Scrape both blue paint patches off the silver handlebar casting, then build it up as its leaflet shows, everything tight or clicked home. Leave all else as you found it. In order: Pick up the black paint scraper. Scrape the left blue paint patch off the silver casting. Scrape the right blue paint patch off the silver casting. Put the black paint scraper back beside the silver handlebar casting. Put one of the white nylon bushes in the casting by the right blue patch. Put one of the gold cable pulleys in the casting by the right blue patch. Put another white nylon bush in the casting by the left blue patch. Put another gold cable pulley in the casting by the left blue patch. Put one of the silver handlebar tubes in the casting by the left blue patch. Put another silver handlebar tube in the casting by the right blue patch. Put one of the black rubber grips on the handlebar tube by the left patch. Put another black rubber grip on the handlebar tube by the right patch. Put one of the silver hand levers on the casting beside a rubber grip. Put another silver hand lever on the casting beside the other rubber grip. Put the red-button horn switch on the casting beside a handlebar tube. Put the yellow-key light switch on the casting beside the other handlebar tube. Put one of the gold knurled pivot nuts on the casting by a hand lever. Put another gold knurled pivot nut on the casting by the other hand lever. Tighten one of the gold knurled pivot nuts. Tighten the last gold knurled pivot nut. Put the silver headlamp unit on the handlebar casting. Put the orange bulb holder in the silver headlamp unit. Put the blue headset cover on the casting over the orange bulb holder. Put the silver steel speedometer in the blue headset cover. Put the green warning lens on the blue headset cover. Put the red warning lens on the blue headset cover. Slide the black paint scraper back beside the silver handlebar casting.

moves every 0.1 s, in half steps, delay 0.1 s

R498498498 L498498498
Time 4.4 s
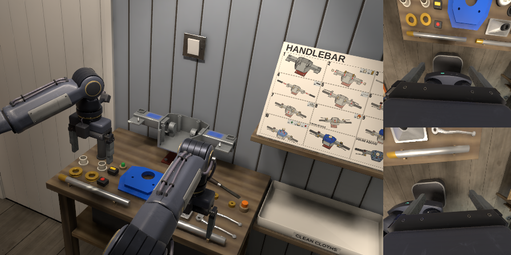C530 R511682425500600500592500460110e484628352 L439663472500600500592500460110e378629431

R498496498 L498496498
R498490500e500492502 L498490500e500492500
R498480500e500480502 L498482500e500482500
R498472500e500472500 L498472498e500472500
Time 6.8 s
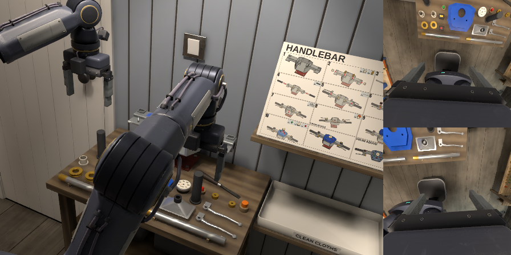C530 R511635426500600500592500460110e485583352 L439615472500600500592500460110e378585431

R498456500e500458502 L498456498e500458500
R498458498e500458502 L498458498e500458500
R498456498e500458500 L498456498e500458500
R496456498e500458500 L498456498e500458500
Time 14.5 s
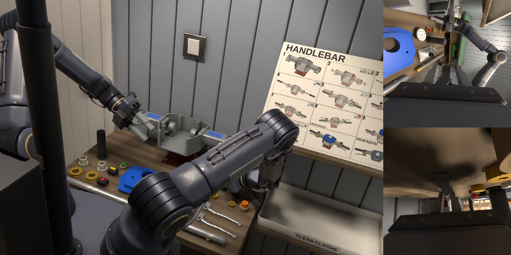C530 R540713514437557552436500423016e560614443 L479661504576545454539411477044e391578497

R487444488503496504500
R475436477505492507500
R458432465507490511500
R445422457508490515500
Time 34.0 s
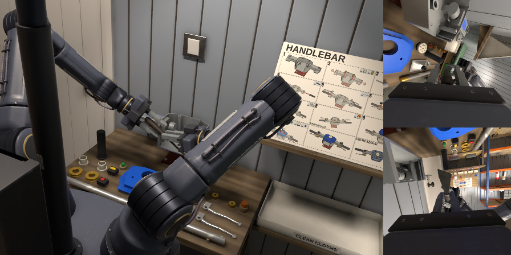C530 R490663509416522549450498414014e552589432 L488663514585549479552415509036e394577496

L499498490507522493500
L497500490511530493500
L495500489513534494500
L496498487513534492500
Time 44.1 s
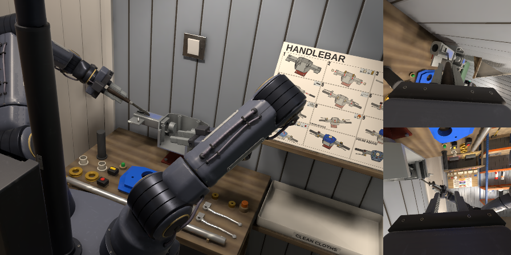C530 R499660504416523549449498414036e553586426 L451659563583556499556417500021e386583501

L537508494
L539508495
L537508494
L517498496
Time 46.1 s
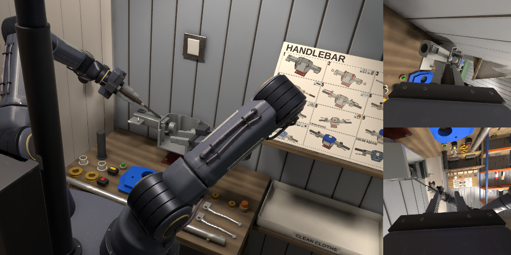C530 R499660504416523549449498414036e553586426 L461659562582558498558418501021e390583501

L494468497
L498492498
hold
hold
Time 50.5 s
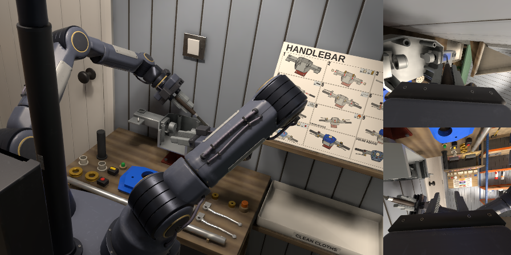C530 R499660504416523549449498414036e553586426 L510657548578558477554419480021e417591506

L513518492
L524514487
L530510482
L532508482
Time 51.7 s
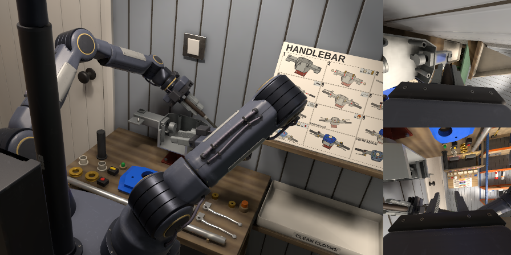C530 R499660504416523549449498414036e553586426 L520655543578558477554418480021e423591505

hold
hold
hold
hold
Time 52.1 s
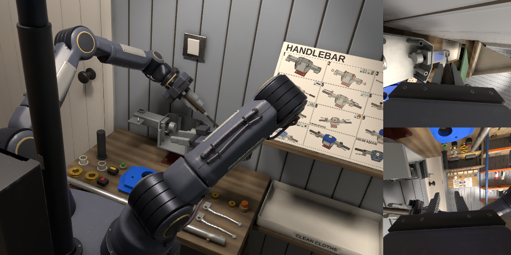C530 R499660504416523549449498414036e553586426 L520653543578558477554418480021e424590504

L496498500
hold
hold
hold
L475506509
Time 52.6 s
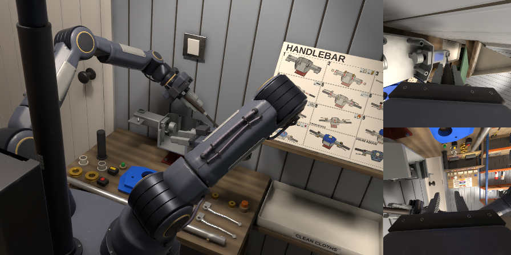C530 R499660504416523549449498414036e553586426 L520653543578558477554418480021e423590504

L451514518500502502500
L441518523
L445518521502500502500
L466524512502500502500
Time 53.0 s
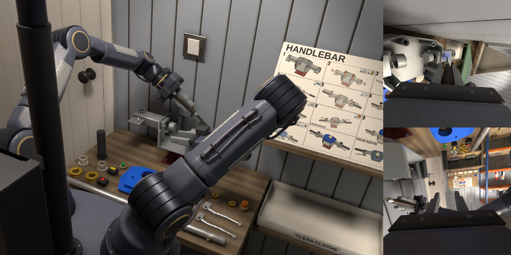C530 R499660504416523549449498414036e553586426 L509657548577559476555419480021e418590506

L492526501
L511522493
L522514487
L528510483
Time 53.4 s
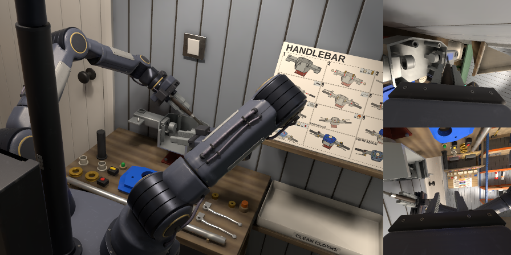C530 R499660504416523549449498414036e553586426 L510659548579557476553418480021e418592507

L530510482
L530510482
L532510482
L530510482
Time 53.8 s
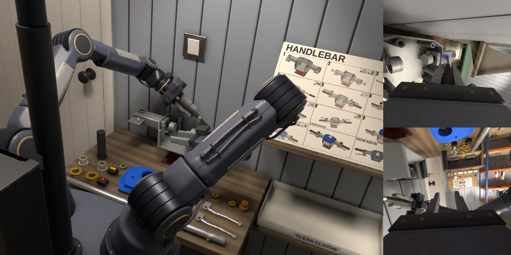C530 R499660504416523549449498414036e553586426 L517659545579557476553418480021e422593507

L524508483
L499494496
L469482508
L443482523
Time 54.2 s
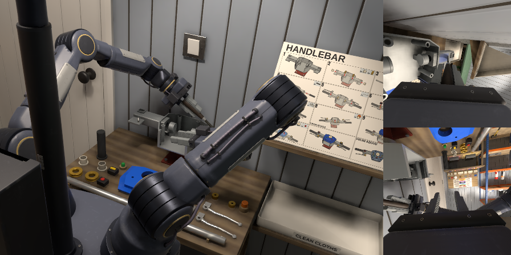C530 R499660504416523549449498414036e553586426 L517658545577559476556419479021e422591505

L432494526
L451512520
L485524504
L511522493
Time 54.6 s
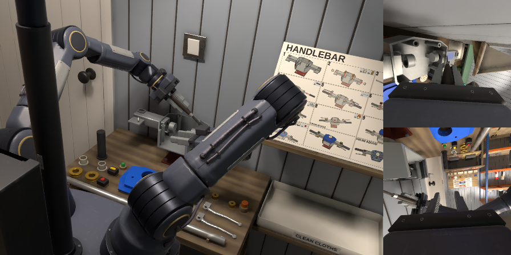C530 R499660504416523549449498414036e553586426 L508658549578558476554418479021e416592507

L524516487
L530510482
L532510482
L532510482
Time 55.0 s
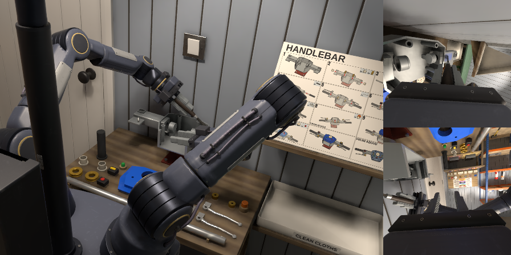C530 R499660504416523549449498414036e553586426 L513659546579557476553418480021e419593507

L530510482
L530510482
L526508483
L501494494
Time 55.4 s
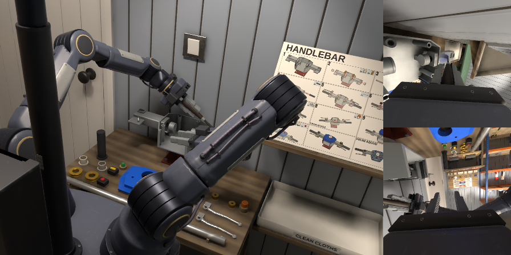C530 R499660504416523549449498414036e553586426 L519659544579557476553418480021e422593507

L469482508
L441482523e480484496
L432494528
L453512518
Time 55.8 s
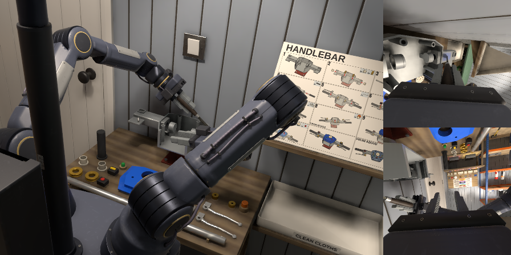C530 R499660504416523549449498414036e553586426 L509657548577560477556420479021e419590506

L485524504
L511522493
L524516487
L530510484
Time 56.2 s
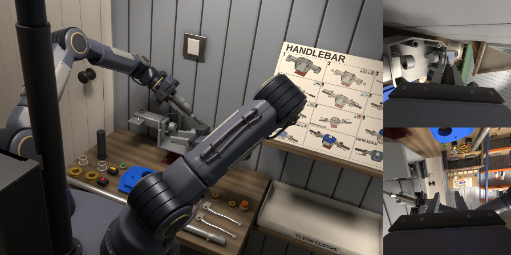C530 R499660504416523549449498414036e553586426 L510659548579557476553418480021e418592507

L530510482
L531510480
L530510482
L533510480
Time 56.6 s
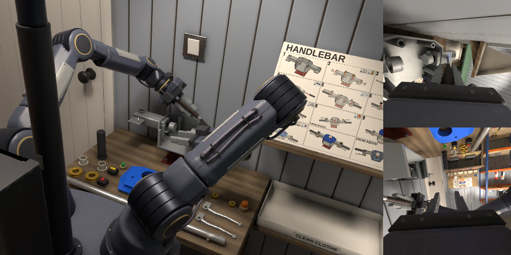C530 R499660504416523549449498414036e553586426 L516659545579557476553418480021e421592507

L526508483
L500494496
L469482508
L443482523
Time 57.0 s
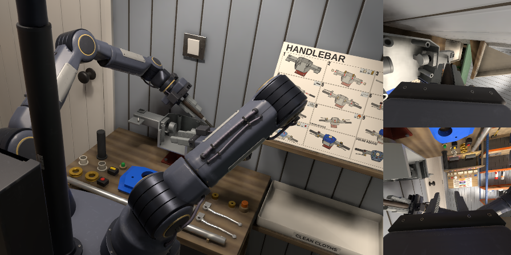C530 R499660504416523549449498414036e553586426 L517658544577559476556419479021e423591505

L430494528
L453514518
L487524504
L511520493
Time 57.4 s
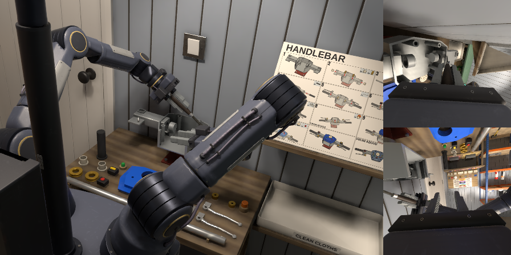C530 R499660504416523549449498414036e553586426 L507658549578558476554419479021e417591507

L524514487
L530512482
L533510480
L533510480
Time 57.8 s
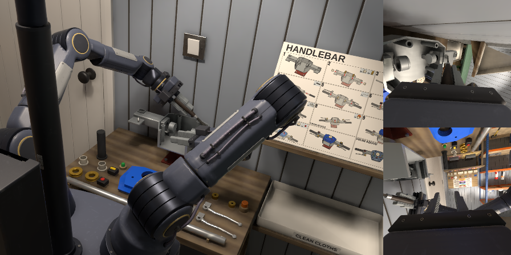C530 R499660504416523549449498414036e553586426 L513659546579557476553418480021e420592507

L530510482
L530510482
L528506483
L513480490
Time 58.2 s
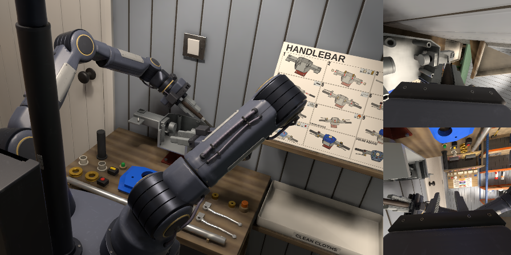C530 R499660504416523549449498414036e553586426 L520659543579557476553418480021e423593506

L499454496
L494456499
hold
hold
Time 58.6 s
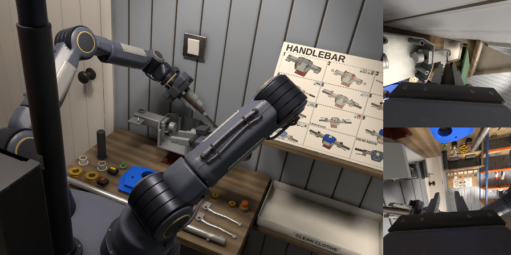C530 R499660504416523549449498414036e553586426 L519653543577560476556420479021e424589504

hold
L469506472498506498500
L438518446495512493500
L420524430493514491500
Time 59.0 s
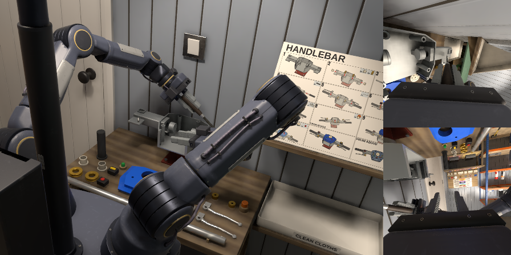C530 R499660504416523549449498414036e553586426 L515654539577558474554419478021e422588503

L416526425493514491500e438480496
L415528423495514489500
L417528421495514489500
L429518423494512487500
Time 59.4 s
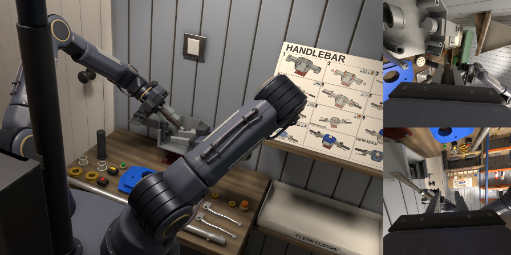C530 R499660504416523549449498414036e553586426 L495661521578550463545414477021e403583502

L445504427494510485500
L467500454495508489500
L490498485
hold
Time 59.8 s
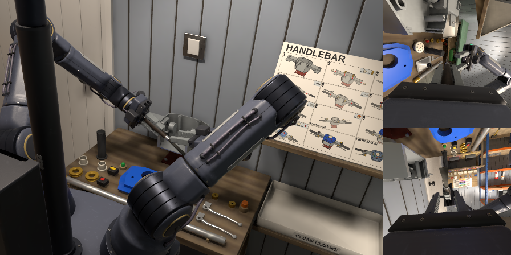C530 R499660504416523549449498414036e553586426 L488662512579543457537410478021e396583502

hold
R481502508502502500500
R466506516502502498500
R459508519502502498500
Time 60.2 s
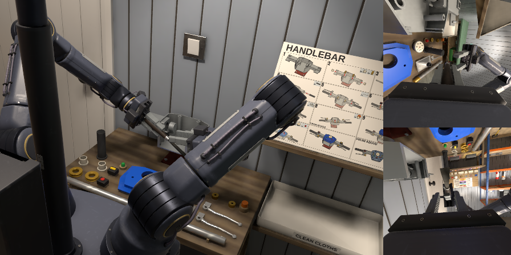C530 R496661506416523550449499414036e553587428 L488662512579543457537410478021e396583502

R461508519504504499500
R474504511
R487502504
hold
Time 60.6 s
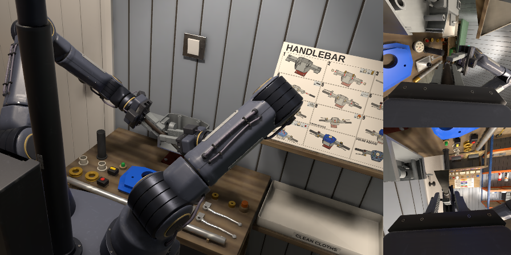C530 R490663509417522552447501415036e553589431 L488662512579543457537410478021e396583502

hold
R498498498500500500464
hold
hold
R500498498
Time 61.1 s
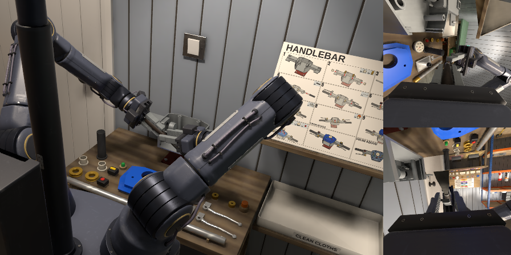C530 R490663509417522552447501415019e553589431 L488662512579543457537410478021e396583502

hold
hold
hold
hold
L498500498500500500523
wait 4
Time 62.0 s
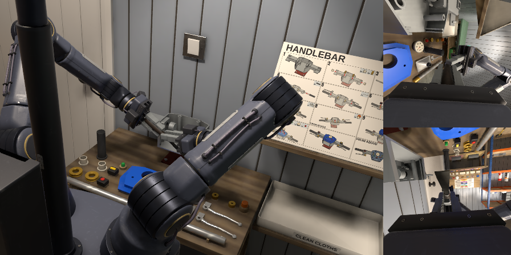C530 R490663509417522552447501415016e553589431 L488662512579543457537410478021e396583502

hold
hold
hold
hold
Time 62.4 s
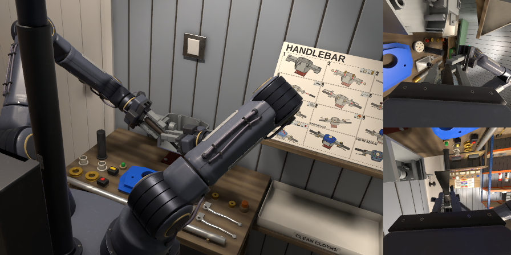C530 R490663509417522552447501415016e553589431 L488662512579543457537410478044e396583502

hold
L486496486
L462490465
L449492459508502501500
L449502472518506502500
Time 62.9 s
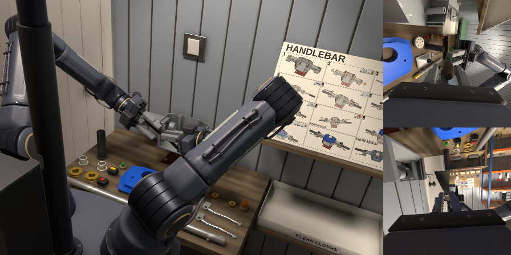C530 R490663509417522552447501415016e553589431 L483661507579543457537410477044e393581500

R519510496498502498500 L446518495528512503500
R554532490495502493500 L432534516536516504500
R580548486491504489500 L418546530541518507500
R593556483490504487500 L407550537545518508500
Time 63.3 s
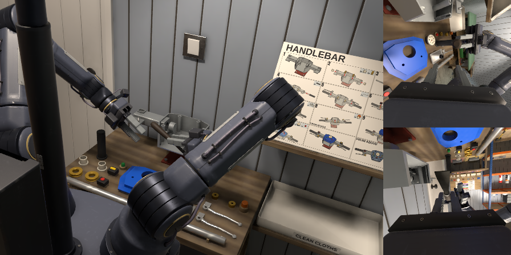C530 R500669508419528552446500416016e554590430 L467668509573557463536421450044e386576494

R599562482490504485500 L400554542547520508500
R595564481490504485500 L400554542547520510500
R592572489490504483500 L402554544547520512500
R586576503488506482500 L404554545547520512500
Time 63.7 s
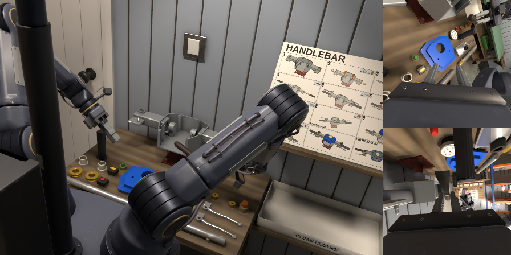C530 R519681504424540552444500417016e557593430 L448678517565571474531443424044e381576492

R580580520488508482500 L399554548547520512500
R570580537490508485500 L399552548545522512500
R551574541492508487500 L410548543541520513500e478514501
R534564534493508489500 L421544537539518513500e480514502
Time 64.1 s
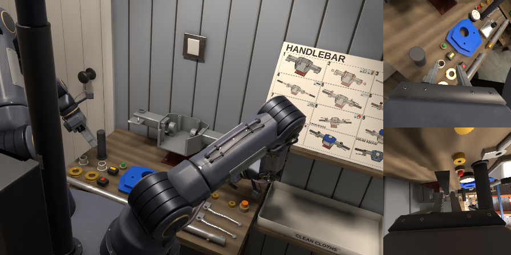C530 R536699510432553551440500420016e559603436 L426690528556582491521475405044e374578491

R519554523495506491500 L440542527533516510500
R507548509 L464544514525514509500
R500536500500502500500 L485536506515508506500
R500520498 L496516501508502503500
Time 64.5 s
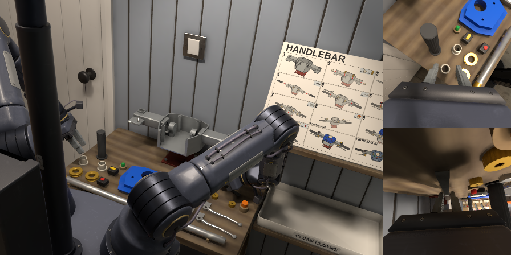C530 R539711514437558551437500422016e559612442 L415700533550587503510498401044e369582493

R500506498
L500496498500500500500
L500498498
hold
hold
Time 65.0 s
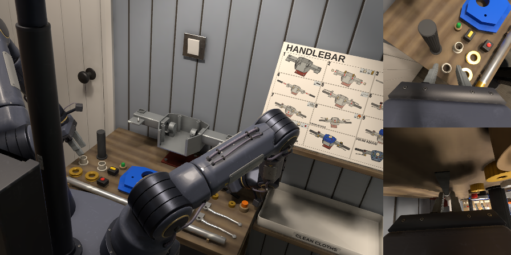C530 R539713514437557552437500423016e560614443 L415701534549587505510500400044e368583493

hold
hold
L502500498
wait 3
L498516498
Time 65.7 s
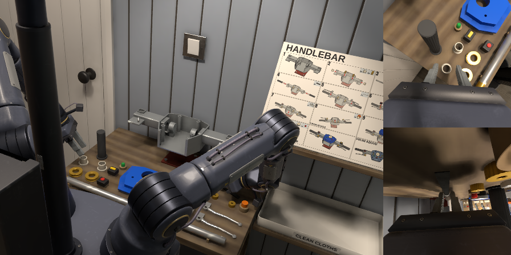C530 R539713514437557552437500423016e560614443 L415701534549587505510500400044e368584494

L500534498
L500540500
L500538500
L498524498
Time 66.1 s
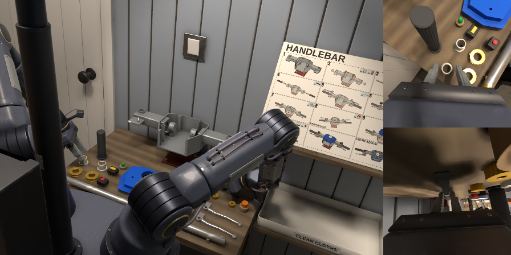C530 R539713514437557552437500423016e560614443 L415709534549587505510500400044e367588497

R500500498500500500512 L500512498502500500460
L500504498502500500460
L498500498500500500460
L498498498500500500464
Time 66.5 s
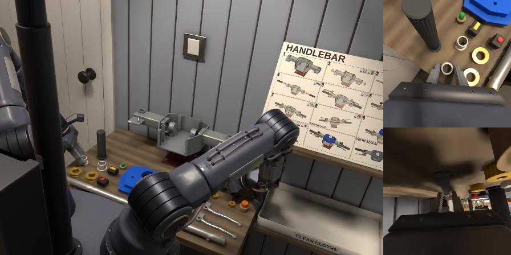C530 R539713514437557552437500423028e560615443 L415711534549587505510500400027e366592499

hold
hold
R498494500 L500494500
R498476500 L500476498
R498454498502500498500 L500456496498498500500
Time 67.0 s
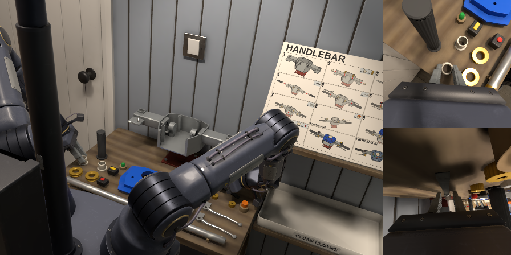C530 R539713514437557552437500423028e560613442 L415711534549587505510500400027e366590498

R493434491512496497500 L507452491486488498500
R486426484525490495522 L520458486474478499500
R475420473533486492500 L539462479464470498500
R462414461537486490500 L556462467458466495500
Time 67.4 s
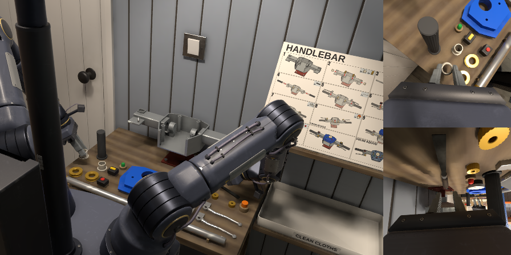C530 R538700513436554555439509421028e560605437 L417702532549587501519490402027e371584495

R451412456540486487500 L572458456455462492500
R447418457538486483500 L578456455453460490500
R441422458541486479500 L582454456451460486500
R434430460541486477500 L582454458452460484500
